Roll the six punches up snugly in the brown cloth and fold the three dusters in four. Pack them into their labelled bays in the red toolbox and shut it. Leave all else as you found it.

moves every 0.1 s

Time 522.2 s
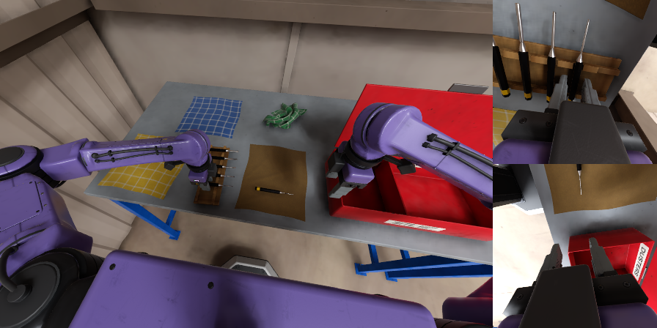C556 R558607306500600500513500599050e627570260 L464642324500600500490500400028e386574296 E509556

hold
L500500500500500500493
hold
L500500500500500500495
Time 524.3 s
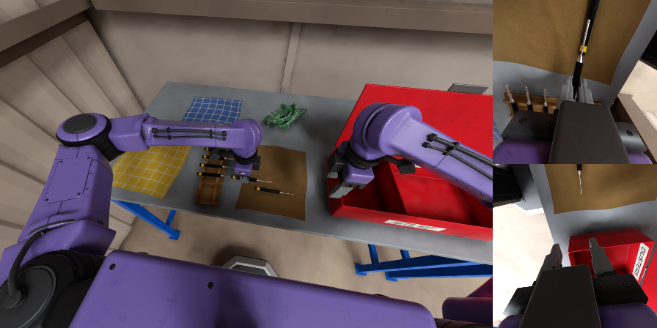C556 R558607306500600500513500599050e627570260 L498634326499600499485499401012e415570316 E509556

L551511502501502499500e549509512
L549514501501502499500e546511508
Re500501501 L541517501501502499500
L531519501
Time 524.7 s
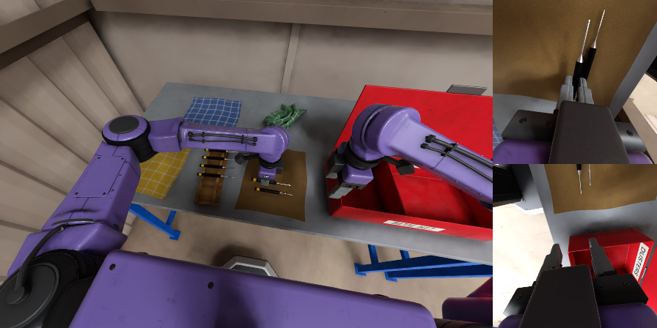C556 R558607306500600500513500599050e626570260 L517640326499600500482500402012e433574319 E509556

L517518501
L507514501
L500511500
L499508500
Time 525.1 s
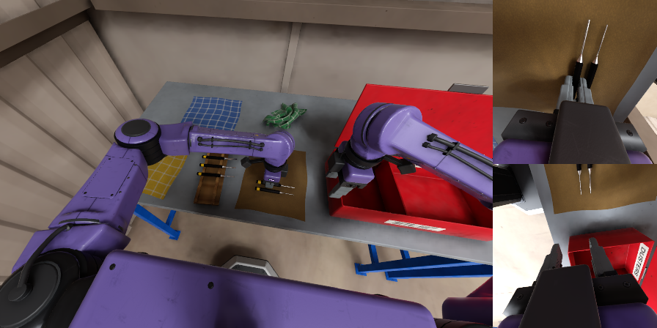C556 R558607306500600500513500599050e627570260 L520645326500600500482500402012e437577319 E509556

L499506500
L500504500
hold
hold
hold
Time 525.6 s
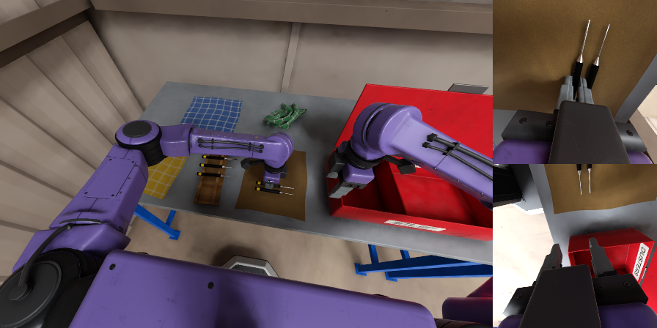C556 R558607306500600500513500599050e627570260 L520646326500600500482500402012e437578319 E509556

L500500500500501500510
L500500500500501500506
hold
hold
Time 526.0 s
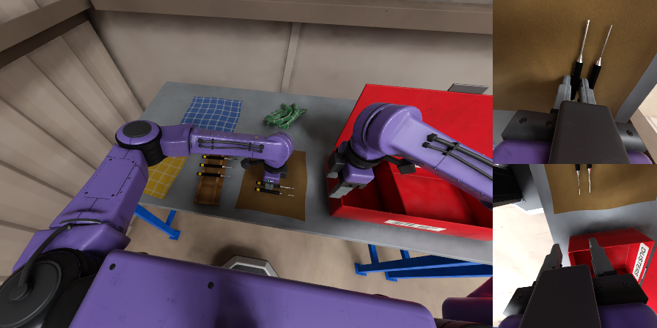C556 R558607306500600500513500599050e627570260 L520646326500600500481500402018e437578319 E509556

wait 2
L500498500
L500496500
L500491500
L498487500
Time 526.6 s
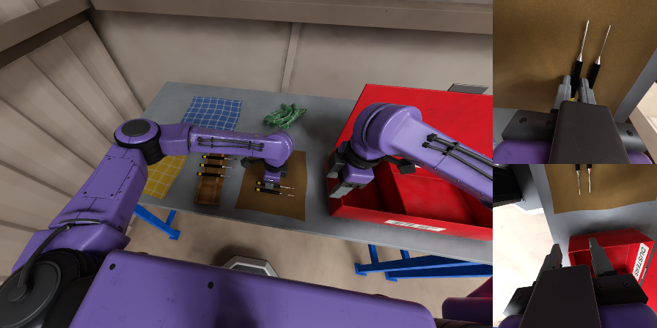C556 R558607306500600500513500599050e627570260 L520644326500600500481500402018e437577319 E509556

L491481502500499500500
L484478502e484487500
L486483502e484493499
L492491501
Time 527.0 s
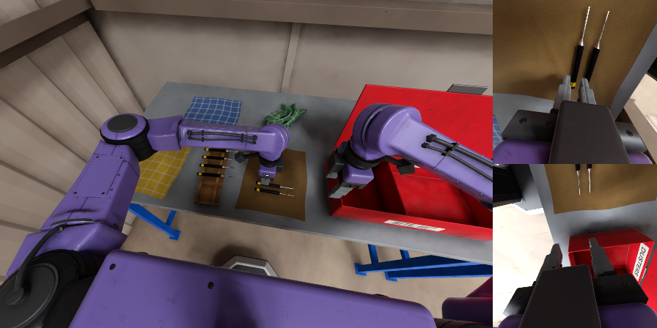C556 R558608306500600500513500599050e627571260 L516638327500600500482500402018e433574319 E509556

hold
hold
hold
L481494502500499500510
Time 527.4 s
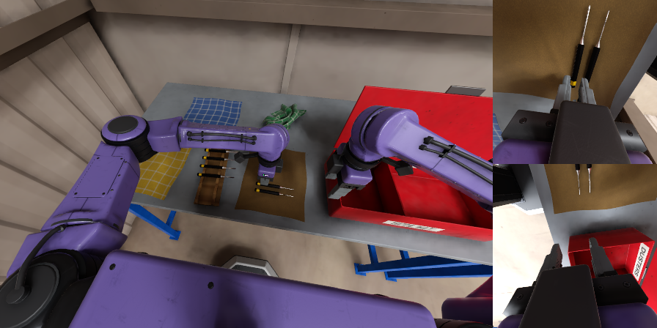C556 R558608306500600500513500599050e626571260 L515639327500600500482500402018e432575319 E509556

L462487505500498500500e464491495
L447485507500497500500e449493490
L444487508
L444493508499498500500
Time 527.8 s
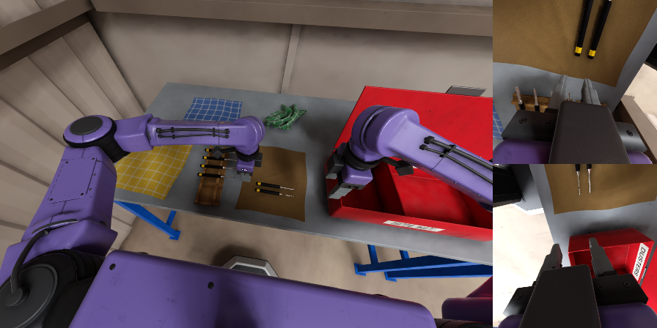C556 R558608306500600500513500599050e627571260 L497634330501600501485501401028e417572316 E509556

L445498508499498501500e450500479
L445503508500497501500
L444506508500497501500
L444510508
